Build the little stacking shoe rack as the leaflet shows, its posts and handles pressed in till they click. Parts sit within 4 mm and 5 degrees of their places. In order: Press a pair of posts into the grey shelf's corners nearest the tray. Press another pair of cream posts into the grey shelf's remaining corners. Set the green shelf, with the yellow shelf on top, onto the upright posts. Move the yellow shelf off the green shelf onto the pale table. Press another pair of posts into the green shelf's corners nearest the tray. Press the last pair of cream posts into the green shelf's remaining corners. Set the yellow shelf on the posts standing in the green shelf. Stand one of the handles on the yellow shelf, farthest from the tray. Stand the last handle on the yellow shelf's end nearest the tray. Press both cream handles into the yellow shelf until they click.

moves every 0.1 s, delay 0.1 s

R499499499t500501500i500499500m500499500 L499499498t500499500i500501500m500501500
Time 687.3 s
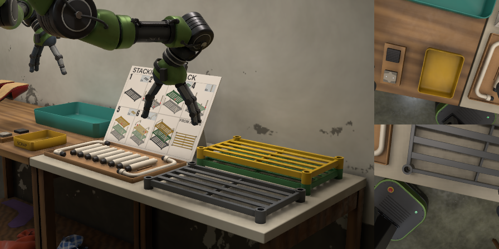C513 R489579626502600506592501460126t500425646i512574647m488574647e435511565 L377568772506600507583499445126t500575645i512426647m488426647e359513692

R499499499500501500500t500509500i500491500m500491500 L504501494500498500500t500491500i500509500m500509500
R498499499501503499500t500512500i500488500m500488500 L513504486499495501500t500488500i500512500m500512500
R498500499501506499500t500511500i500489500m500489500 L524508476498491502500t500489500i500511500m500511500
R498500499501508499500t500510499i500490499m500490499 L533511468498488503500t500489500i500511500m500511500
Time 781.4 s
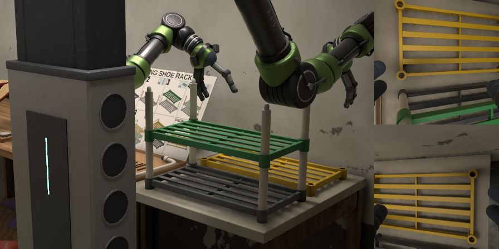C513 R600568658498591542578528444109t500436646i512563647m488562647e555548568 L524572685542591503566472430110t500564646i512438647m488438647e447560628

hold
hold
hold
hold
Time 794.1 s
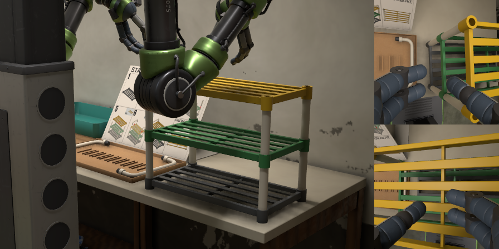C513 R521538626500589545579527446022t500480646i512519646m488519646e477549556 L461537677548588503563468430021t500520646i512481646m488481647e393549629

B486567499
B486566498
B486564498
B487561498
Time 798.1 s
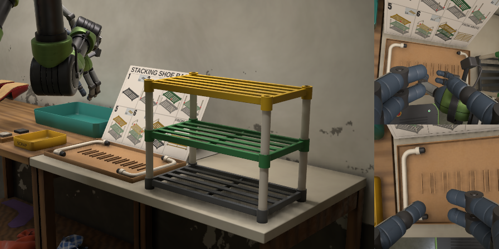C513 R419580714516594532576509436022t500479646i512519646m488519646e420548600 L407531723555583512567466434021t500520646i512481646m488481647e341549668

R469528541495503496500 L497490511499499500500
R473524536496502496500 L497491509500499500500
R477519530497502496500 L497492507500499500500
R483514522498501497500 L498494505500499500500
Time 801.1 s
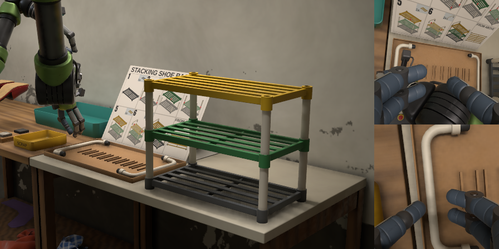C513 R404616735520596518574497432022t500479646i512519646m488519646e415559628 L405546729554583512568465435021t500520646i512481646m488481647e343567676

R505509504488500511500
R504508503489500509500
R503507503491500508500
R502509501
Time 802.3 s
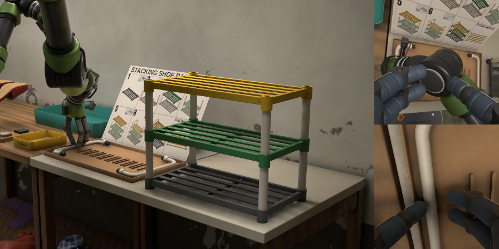C513 R406626738504600500574497433021t500481645i512519646m488519646e418550641 L405546729554583512568465435021t500520646i512481646m488481647e343567676

R505501494
R507500493
R507500492t500499500
R507500493
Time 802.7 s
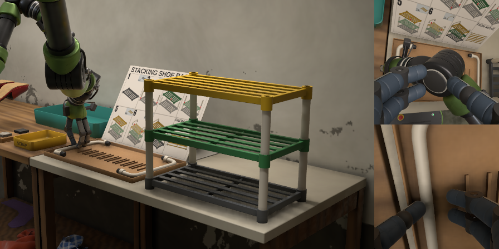C513 R408626736504600500574497433022t500479646i512519646m488519646e419552639 L405546729554583512568465435021t500520646i512481646m488481647e343567676

R505500494
hold
R500501498t500501500
R498502500
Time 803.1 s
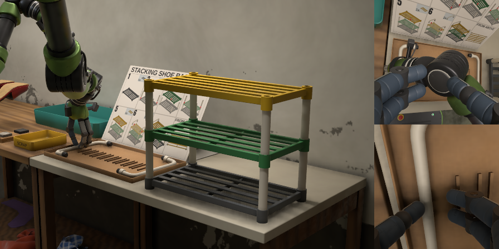C513 R409626735504600500574497433023t500479646i512519646m488519646e419553638 L405546729554583512568465435021t500520646i512481646m488481647e343567676

R497503501
R497505501
R498505501t500501500
R499505499
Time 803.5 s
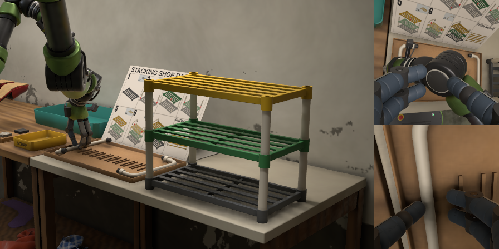C513 R408627735504600500574497433023t500479646i512519646m488519646e419552639 L405546729554583512568465435021t500520646i512481646m488481647e343567676

R500504499
hold
hold
hold
Rt500504500i500496500m500496500
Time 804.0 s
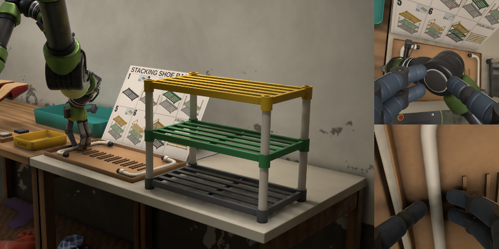C513 R408628736504600500574498433021t500481645i512519646m488519646e419552639 L405546729554583512568465435021t500520646i512481646m488481647e343567676

R501503498
hold
Rt500504500i500496500m500496500
Rt500504500i500496500m500496500
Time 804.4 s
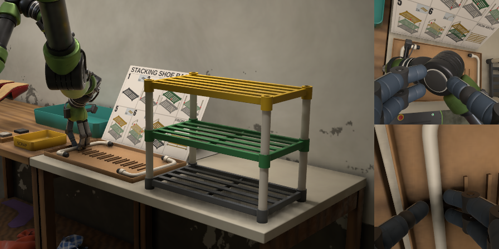C513 R408628736504600501574498433016t500483645i512515646m488516646e419551639 L405546729555583512568465435021t500520646i512481646m488481647e343567676

Rt500504500i500496500m500496500
Rt500504500i500496500m500496500
Rt500506498i500496499m500496499
Rt500519491i500486494m500486494
Rt500530482i500478488m500478488
Rt500531481i500476487m500476487
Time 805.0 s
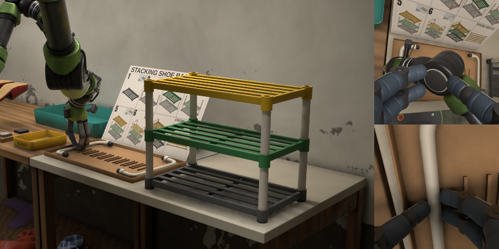C513 R408628736504600501574498433008t500486644i512511646m488511646e419552639 L405546729554583512568465435021t500520646i512481646m488481647e343567676

R501502498t500531481i500476487m500476487
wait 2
R501499498
R501495498
R501486498
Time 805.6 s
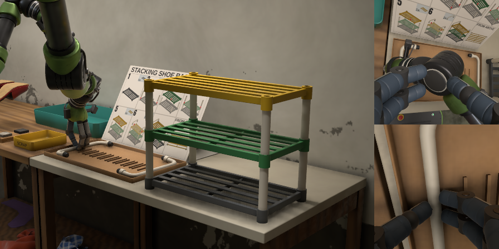C513 R408628736504600500574497433006t500487644i512511645m488511646e419551640 L405546729554583512568465435021t500520646i512481646m488481647e343567676

R502475498
R509472494503501501500
R522479486506502502500
R534480478509502501500
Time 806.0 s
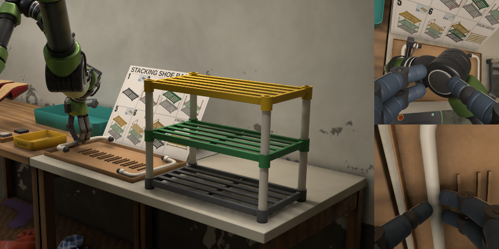C513 R409622735504600501574498433006t500488644i512511645m488511646e419553637 L405546729554583512568465435021t500520646i512481646m488481647e343567676

R540472472511502500500
R541461468511502498500
R540453467510502497500
R538449468509502496500
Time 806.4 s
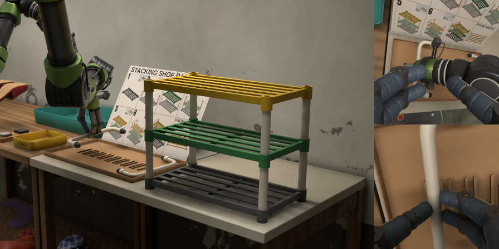C513 R423611726504599514572507431006t500488644i512511645m488511646e424563618 L405546729554583512568465435021t500520646i512481646m488481647e343567676

R537447469509502496500
R536447469508502496500
R535447469508502496500
R535446469508502496500t500529483m500475487
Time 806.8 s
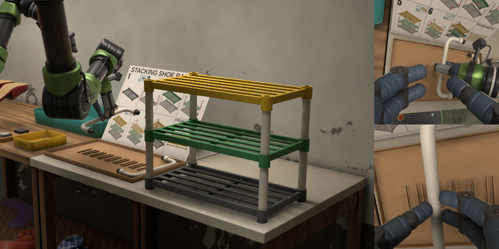C513 R436594716509597524571511430006t500488644i512511645m488511646e425566608 L405546729555583512568465435021t500520646i512481646m488481647e343567676

R535446469508502496500
R536447469508502496500
R537448469508501496500
R537448469507501496500
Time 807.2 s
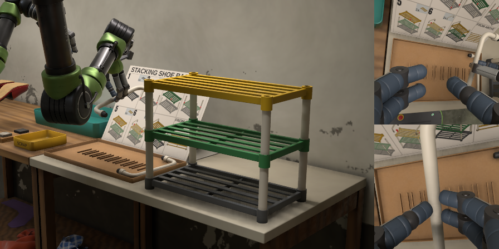C513 R448575705513593534570515430006t500487644i512511645m488511646e426567603 L405546729555583512568465435021t500520646i512481646m488481647e343567676

R538449468507502496500
R539450467506502495500
R540452467506502495500
R540453467506501495500
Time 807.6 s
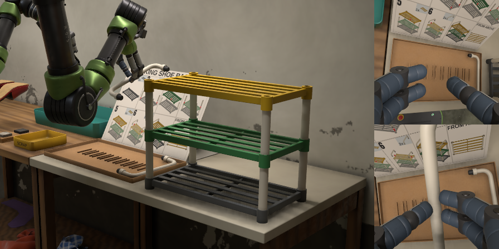C513 R461558695519589541570518430006t500487644i512511645m488511646e430567602 L405546729554583512568465435021t500520646i512481646m488481647e343567676

R541454466505501496500
R541456466505501496500
R541459467504502496500
R537465470503502496500
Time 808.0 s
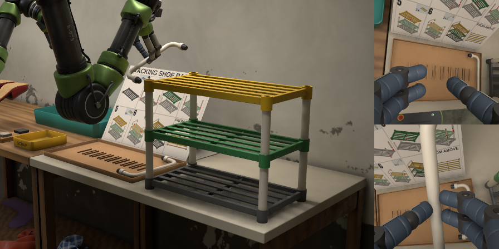C513 R475543684523585547570519431006t500487644i512511645m488511646e439565605 L405546729554583512568465435021t500520646i512481646m488481647e343567676

R532470473502501496500
R525476479502501497500
R519482484
R512489489501501498500
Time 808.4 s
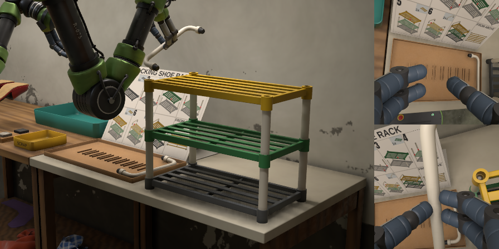C513 R486533675527583549569519430006t500487644i512511645m488511646e447562606 L405546729554583512568465435021t500520646i512481646m488481647e343567676

R506494494 L499500499
R501497497500500499500
hold
hold
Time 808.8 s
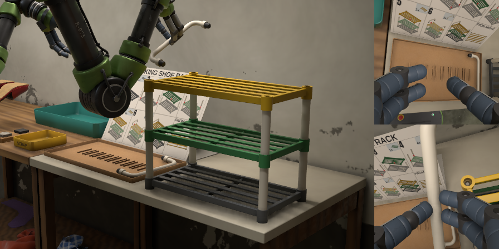C513 R488531673529582549569518430006t500487644i512511645m488511646e448562606 L405546729554583512568465435021t500520646i512481646m488481647e343567676

hold
B500498500
Ri500475486m500475486 B500492500
B500482500
R502500497 B500472500
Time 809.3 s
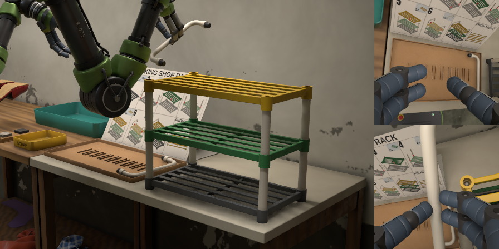C513 R489531672529582549569517430006t500487644i512511645m488511646e451562604 L406547728555583512568465435021t500520646i512481646m488481647e345567673

B500464500
B500456500
B500449500
B499443500
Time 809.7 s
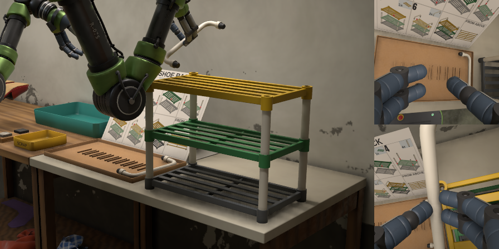C513 R500531662529582549569518430006t500487644i512511645m488511646e461562595 L417546718555583512568465435021t500520646i512481646m488481647e355567665

B499439500
B500436500
B500433500
B500432500
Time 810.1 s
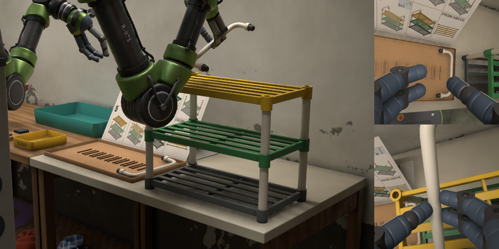C513 R519531645529582549569518430006t500487644i512511645m488511646e480562578 L436546701555583512568465435021t500520646i512481646m488481647e374567647

B499432500
B499434500
B500437500
B500442500
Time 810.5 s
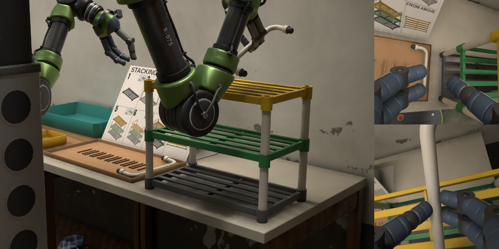C513 R545531622528582549569518430006t500487644i512511645m488511646e507562554 L461546678554583513568465435021t500520646i512481646m488481647e401567623

B500448500
B500454500
Rt500528484 B500461500
B500470500
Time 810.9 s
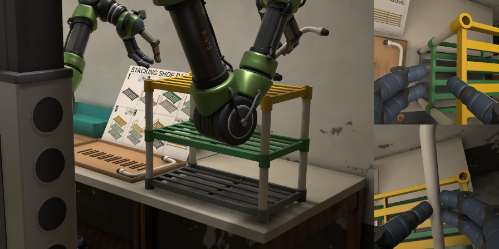C513 R560531609528582550569518430006t500487644i512511645m488511646e519562542 L477546665554583513568465435021t500520646i512481646m488481647e414567612

B500479500
L497500501 B500488500
hold
hold
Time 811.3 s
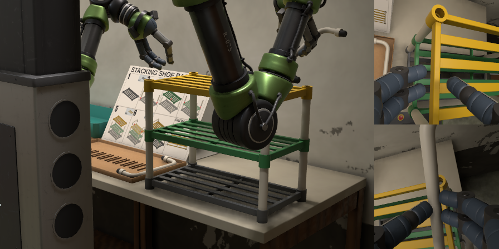C513 R567531602528582550569518430006t500487644i512511645m488511646e527562536 L484546658554583513568466435021t500520646i512481646m488481647e421567605

hold
hold
hold
hold
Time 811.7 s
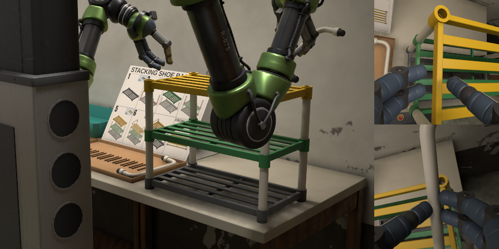C513 R566531603529582549569518430006t500487644i512511645m488511646e527562536 L483547659555583512568465435021t500520646i512481646m488481647e421567605

hold
hold
hold
L493504506500499498500
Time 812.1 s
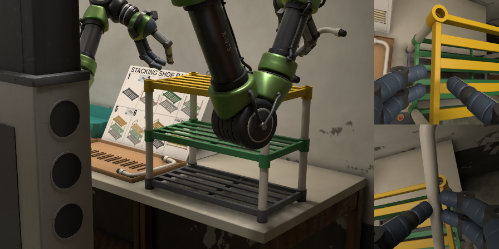C513 R567531602529582549569518430006t500487644i512511645m488511646e527562536 L484546658554583513568465435021t500520646i512481646m488481647e421567605

L486510513500498496500
L480521520500498496500
L478530522501497498500
Rm500474485 L479541521502498502500
